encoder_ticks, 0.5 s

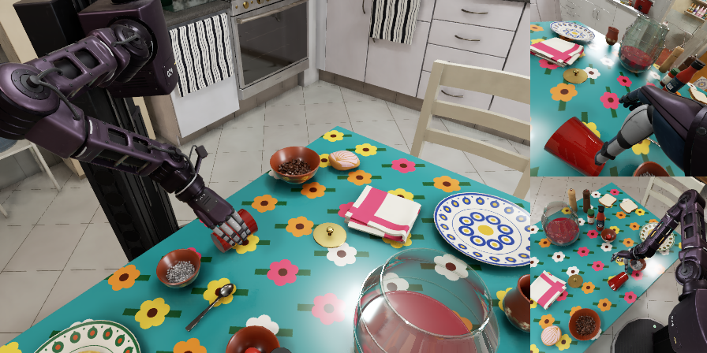R joints 37 106 -92 135 -1 -39 135, 284 -370 116, 15 29 -95, 76 -65 -7, 81, tips 13 -10 103, 18 89 104, 3 90 105, -11 90 102, -24 88 86. Torso joints 689. Camera 417 -933 693, -6 78 -62, 100 2 -8
2472,3252,1003,3585,2040,1607,3579,81,13,-10,103,18,89,104,3,90,105,-11,90,102,-24,88,86,689

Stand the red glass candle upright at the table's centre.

2430,3158,1145,3623,2364,1431,3407,81,13,-10,103,18,89,104,3,90,105,-11,90,102,-24,88,86,689
